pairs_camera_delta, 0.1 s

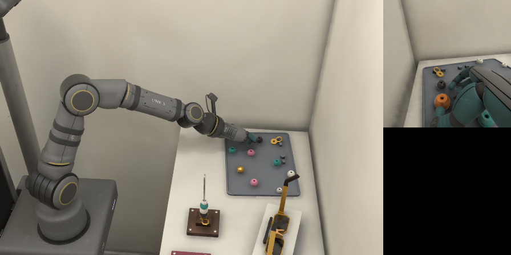R 164 27 1490, 42 18 89, 81 38 -45, 23, tips 14 14 91, 13 64 92, 6 36 62. Base. Camera 1824, 0 -76 -65

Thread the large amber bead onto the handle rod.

position x=+3 y=+5 z=+10 rotation rx=+0.1 ry=+0.0 rz=-0.1 grip=+1 thumb thumb_x=+0 thumb_y=+0 thumb_z=+0 index index_x=+0 index_y=+0 index_z=+0 middle middle_x=+0 middle_y=+1 middle_z=-1 | base forward=+0 left=+0 turn_left=+0.0
